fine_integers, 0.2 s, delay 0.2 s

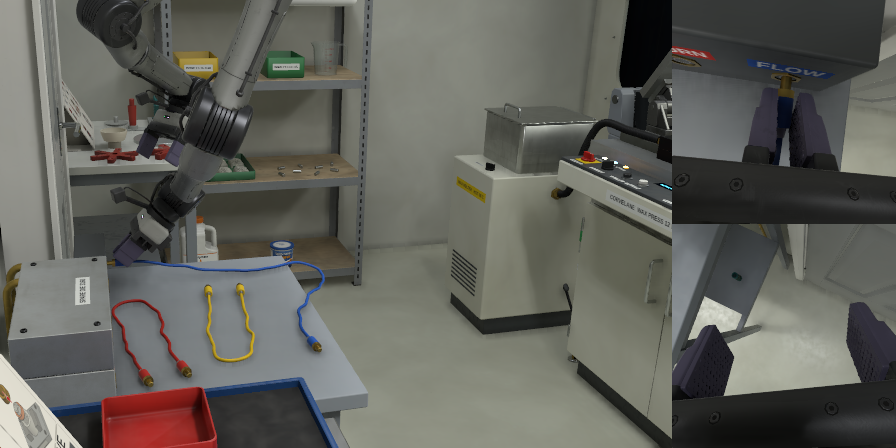R 245 -278 195, 50 32 -81, 54 -84 1, 94. L 350 2 58, 70 -2 -71, -2 -100 0, 14. Base. Camera 424 1609 666, -30 -90 -32, -95 30 3
24509,-27754,19544,-27194,-8044,-8861,9400,35004,207,5779,28981,-292,11847,1386,0,0,0

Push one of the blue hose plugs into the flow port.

24518,-27738,19546,-27192,-8045,-8862,9400,37504,241,6108,28836,-317,12158,0,6,-18,2
